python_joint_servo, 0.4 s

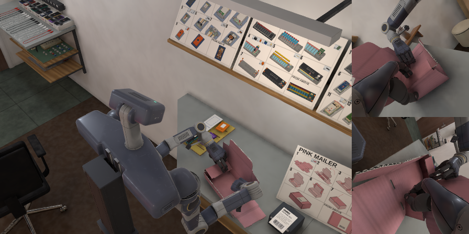R joints -6 16 19 81 34 -87 -119, 498 -156 21, 44 -1 -90, -13 99 -8, 0, tips 30 55 118, 20 59 125, 4 48 121, -12 51 122, -27 54 109. L joints 2 30 -8 61 59 -84 -101, 517 21 59, 19 -31 -93, 18 94 -28, 51, tips 15 -17 124, 23 -83 125, 6 -82 125, -10 -41 58, -22 -41 52. Torso joints 696. Base. Camera -369 -809 1545, 44 59 -68, 78 -63 -5
right.servo_j([-0.110, 0.283, 0.335, 1.406, 0.592, -1.510, -2.079])
right.gripper.move(0.000)
right.move_thumb(0.030, 0.055, 0.118)
right.move_index(0.020, 0.059, 0.125)
right.move_middle(0.004, 0.048, 0.121)
right.move_ring(-0.012, 0.051, 0.122)
right.move_little(-0.027, 0.054, 0.109)
left.servo_j([0.038, 0.527, -0.140, 1.073, 1.023, -1.475, -1.762])
left.gripper.move(0.051)
left.move_thumb(0.015, -0.017, 0.124)
left.move_index(0.023, -0.083, 0.125)
left.move_middle(0.006, -0.082, 0.125)
left.move_ring(-0.010, -0.041, 0.058)
left.move_little(-0.022, -0.041, 0.052)
torso.move(0.696)
base.move(0.000, 0.000, 0.000)

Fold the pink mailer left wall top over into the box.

right.servo_j([-0.111, 0.284, 0.335, 1.400, 0.596, -1.507, -2.081])
right.move_thumb(0.021, 0.079, 0.101)
right.move_index(0.019, 0.033, 0.113)
right.move_middle(0.004, 0.046, 0.120)
left.servo_j([0.028, 0.527, -0.172, 1.081, 0.943, -1.447, -1.740])
left.gripper.move(0.039)
left.move_thumb(0.015, -0.022, 0.124)
left.move_index(0.023, -0.075, 0.125)
left.move_middle(0.006, -0.075, 0.125)
left.move_ring(-0.010, -0.041, 0.059)
left.move_little(-0.022, -0.041, 0.053)
